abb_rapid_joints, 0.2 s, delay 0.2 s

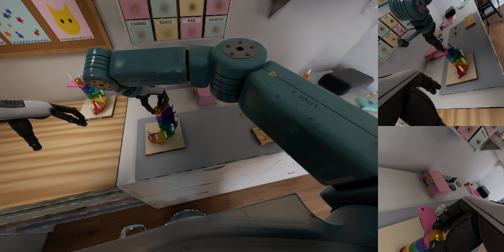R joints 100 -12 -95 66 69 -113 132, 502 31 194, 0 0 -100, 51 -86 0, 17, tips 13 30 124, 24 60 125, 6 63 125. L joints 72 81 -56 118 104 -66 -21, 416 304 231, 0 0 -100, -58 82 0, 96, tips 15 12 123, 21 -106 124, 4 -106 125. Torso joints 339. Base. Head -12 52. Camera 132 -15 537, 60 -13 -79, -21 -98 0
T_ROB_R: MoveAbsJ [99.8,-11.7,-95.1,65.8,69.5,-112.5,132.0], vmax, fine, tool0;
T_ROB_R: g_MoveTo 17.1;
T_ROB_R: Set_thumb [13.2,29.5,123.8];
T_ROB_R: Set_index [23.8,60.2,125.0];
T_ROB_R: Set_middle [6.1,63.1,125.4];
T_ROB_L: MoveAbsJ [71.9,80.8,-56.1,117.6,103.7,-65.7,-20.5], vmax, fine, tool0;
T_ROB_L: g_MoveTo 96.0;
T_ROB_L: Set_thumb [15.2,12.0,123.1];
T_ROB_L: Set_index [21.2,-105.7,124.2];
T_ROB_L: Set_middle [4.1,-106.2,125.3];
Set_torso [338.6];
Set_base [0.0,0.0,0.0];
Set_head [-12.0,51.9];

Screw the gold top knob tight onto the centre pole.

T_ROB_R: MoveAbsJ [100.0,-11.1,-95.0,67.2,69.3,-112.1,130.8], vmax, fine, tool0;
T_ROB_R: g_MoveTo 21.9;
T_ROB_R: Set_thumb [13.2,27.4,123.8];
T_ROB_R: Set_index [23.6,63.4,125.2];
T_ROB_R: Set_middle [6.3,65.4,125.9];
T_ROB_L: MoveAbsJ [71.9,80.8,-56.1,117.7,103.7,-65.7,-20.5], vmax, fine, tool0;
Set_base [0.1,0.2,0.0];
Set_head [-11.9,51.9];
